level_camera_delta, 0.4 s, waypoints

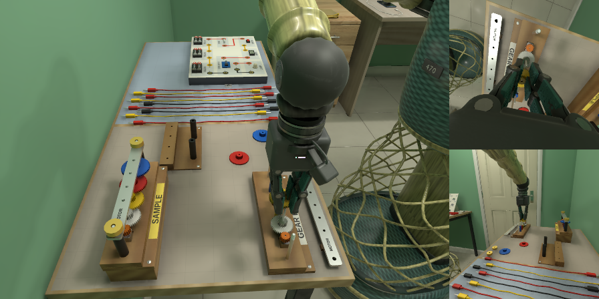R 108 399 342, 0 100 0, -100 0 -5, 14. Camera 499, 0 65 76, 100 -1 0

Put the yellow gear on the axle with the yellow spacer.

R499527500500500500486
